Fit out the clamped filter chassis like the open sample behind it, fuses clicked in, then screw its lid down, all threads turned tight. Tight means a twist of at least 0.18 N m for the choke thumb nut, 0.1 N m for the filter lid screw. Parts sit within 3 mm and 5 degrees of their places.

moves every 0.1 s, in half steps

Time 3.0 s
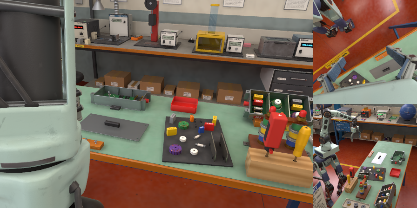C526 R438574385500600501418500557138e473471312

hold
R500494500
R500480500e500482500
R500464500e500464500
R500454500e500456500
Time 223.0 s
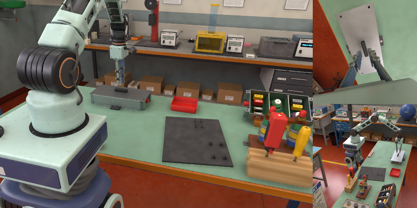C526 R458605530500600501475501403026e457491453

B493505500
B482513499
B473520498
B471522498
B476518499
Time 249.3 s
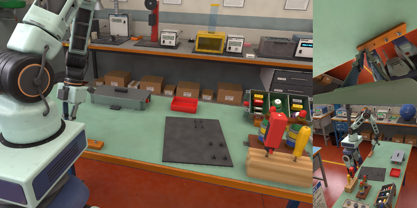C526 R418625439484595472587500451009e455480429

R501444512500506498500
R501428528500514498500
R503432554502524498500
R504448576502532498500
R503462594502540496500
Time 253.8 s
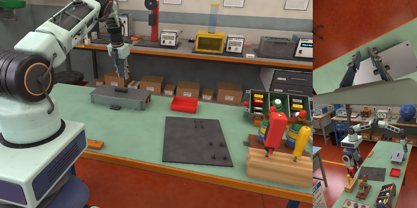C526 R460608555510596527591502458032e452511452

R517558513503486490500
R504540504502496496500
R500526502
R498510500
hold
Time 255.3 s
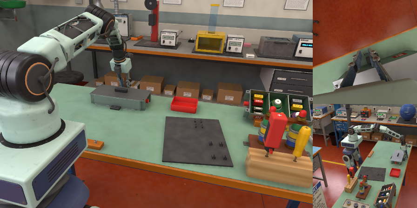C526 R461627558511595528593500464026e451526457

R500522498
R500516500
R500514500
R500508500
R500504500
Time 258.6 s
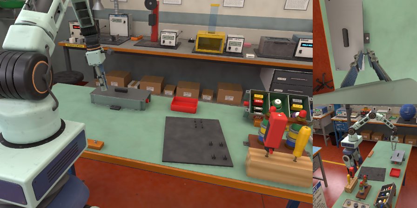C526 R439608512519598497492499400018e432489444

R457518410495572490500
R457522414495570488500
R462528422495564488500
R469544436495554490500
R475558451498540492500
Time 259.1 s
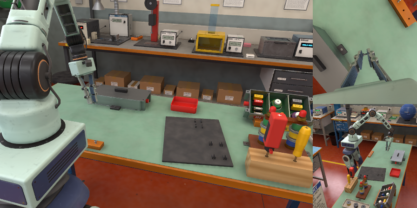C526 R429617492522596483439500421018e420487442

R486558471500524494500
R493550484500512498500
R498534494500504500500
R500524500
R500514502
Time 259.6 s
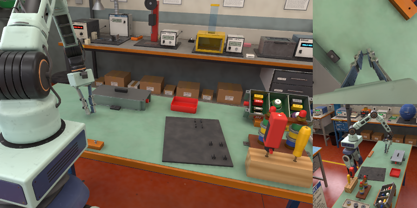C526 R427628489523595481432501426018e416493446

R500512500
R500510500
R500512500
R500510500
R500510500
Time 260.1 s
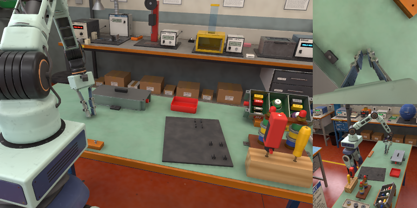C526 R427630489523596481432501426018e416495448

hold
hold
R500502500500500500510
hold
hold
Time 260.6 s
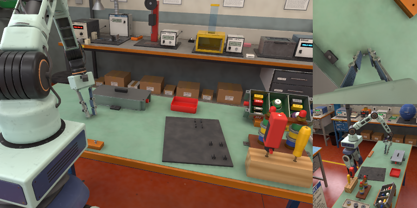C526 R427631489522596481433501426027e416496448

hold
hold
hold
R498488500
R498470500500498500500
R500446500498492504500
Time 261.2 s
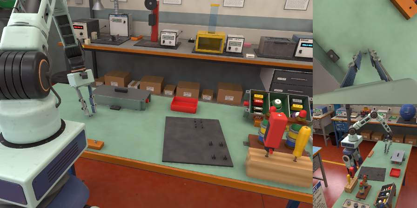C526 R427628489523596481433501426028e416494447

R502432502496482508500
R504442504495464516500
R504462504493446524496
R504478504493436528500
R504486504496432530500
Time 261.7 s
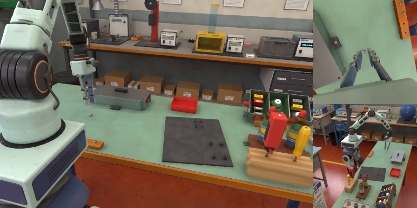C526 R428615490512598484473488405024e428485440

R502492506498430530500
R504498506500430530500
R504506504501430528500
R504512504505430528500
R502518504507436526500
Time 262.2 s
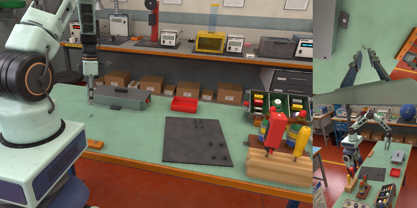C526 R429616491495599488540491409024e445485438

R502524504507444522500
R502532504507458516500
R502538502507470512500e527526511
R500532502504484506500
R500520500
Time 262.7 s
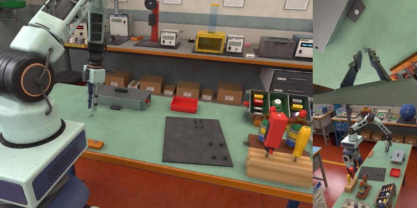C526 R429624492488599490566500424024e454492440

R500510500500500500500
hold
hold
hold
R502506500500496500500
R502514500500494500500
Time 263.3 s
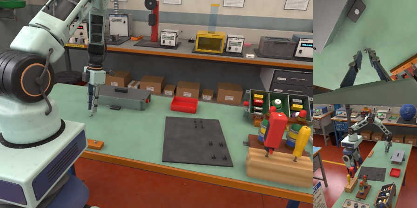C526 R430626492488599489567500426024e455493441

R502516500500494500500
R500512500500496500500
R500514498
R500520498
R500518500
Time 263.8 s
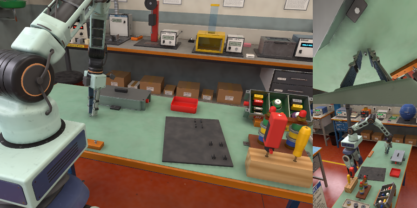C526 R430630491488599489568500427024e455496443

R500512502
R500506500
hold
hold
R500502500498500500476
R500504500
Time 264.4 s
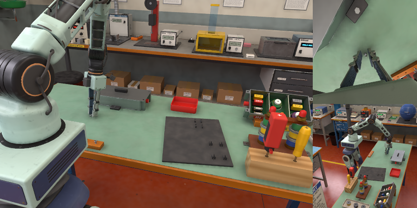C526 R430631492488599489568500427024e455497443

hold
hold
hold
hold
hold
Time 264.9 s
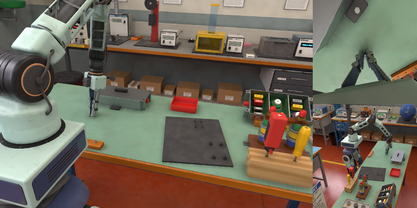C526 R430631492488599488568500427009e455497444

hold
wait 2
R500486500
R500466502502500498500
R497436512509500489500
R493412520517502477500
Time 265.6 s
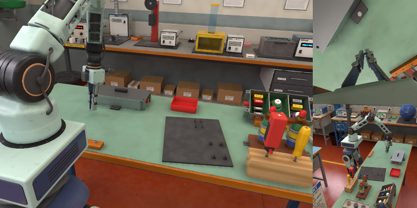C526 R430622493493600493568500427009e453491440

R488402529520504469500
R488402537526504465500
R488418543532504456500
R487434549537506450500
R481456557543508446500e373492489
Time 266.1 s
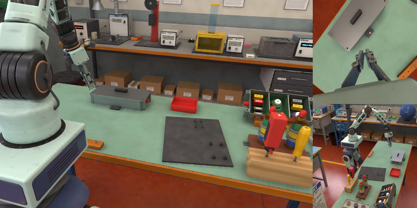C526 R426599504531593521563496423009e426474429

R479476559545508444500
R481498561549506443500
R479514563551504441500
R479534559549502445500
R481552551544502454500
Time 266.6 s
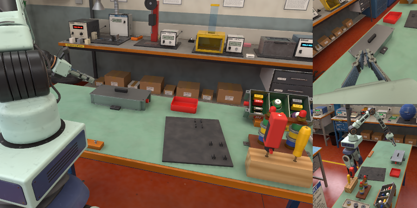C526 R421600519568556548558500419009e390491436

R490558533530500468500
R497556514515498483500
R500544504506498494500
R502528500502500498500
R500514500
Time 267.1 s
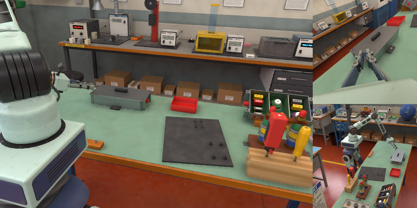C526 R419612523575536555558503419009e377511441

R500506500
hold
hold
R498504498
R496506498
R494508500
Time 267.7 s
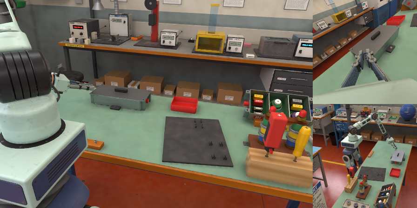C526 R419613523575537555558503419009e377512442

R496506500500498502500
R500508500
R502510500
R500512500
R500510500
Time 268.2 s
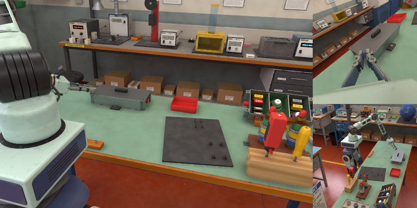C526 R418616523574537556559503419009e377514442

R500506500
hold
hold
hold
R500502500500500500510
hold
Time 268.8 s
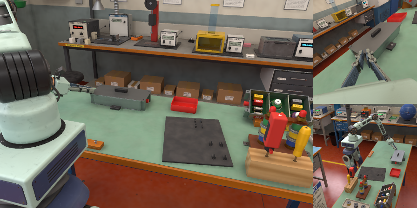C526 R418617523574537556559503419012e377515442

hold
hold
hold
hold
R500484498
R500466494498500500500
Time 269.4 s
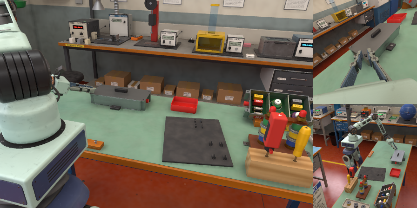C526 R418615523574537556559503419020e377514442

R503444480492500504500
R508434462485500511500
R515440439475498517500
R520460421465496524504
R523482407459496528500
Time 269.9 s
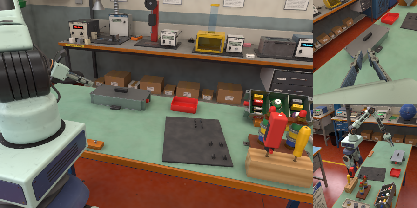C526 R421601508565559547561495421022e388488433

R525496397458494530500
R524502393456492532500
R524502393456492534500
R524500393456492534500
R522500395458492534500
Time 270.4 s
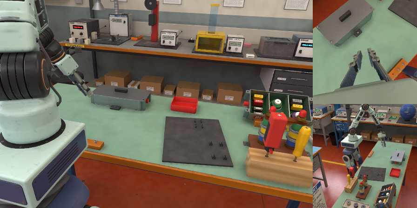C526 R428601479540589522571486431024e413468418

R522502395458490536500
R522502395460488538500
R522500395462488540500
R520500395462488540500
R521508399464488540500
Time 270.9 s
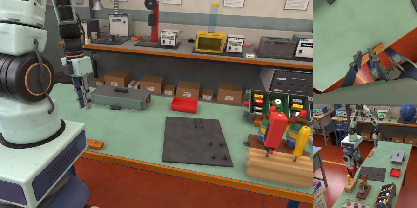C526 R434601453509599495582489443024e434461406

R517520409468490538500
R514540425474492531500
R509556443481494523500
R506558464487496515500
R503550482494498506500
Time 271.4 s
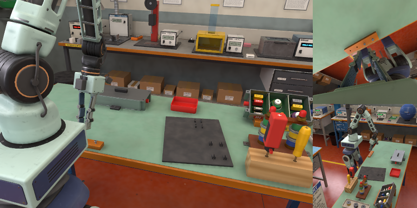C526 R437614435485595473587500451024e451468413

R502536494498500502500
R500522498
R500510500
hold
hold
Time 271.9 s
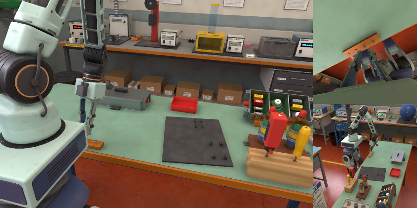C526 R437618434484595473587500451024e454472418

R502508500
R502518500498500500500
R500526500
R500532500
R500528500500500498500
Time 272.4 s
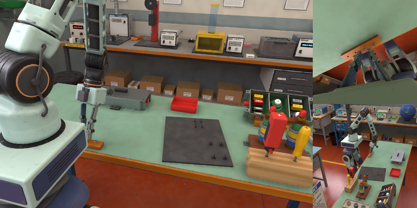C526 R437624434484595472587500450024e456476422

R500520500
R500510500
hold
hold
R500500500500500500476
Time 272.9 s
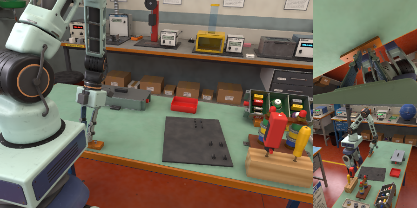C526 R437626434485595472587499451024e456478425

hold
hold
hold
hold
hold
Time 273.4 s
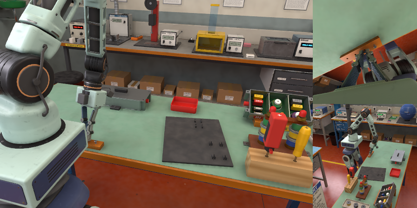C526 R437626434485595472587499451010e456478425

hold
hold
R500484500
R502466502500502500500
R507442512500508496500
R513428525502518494500
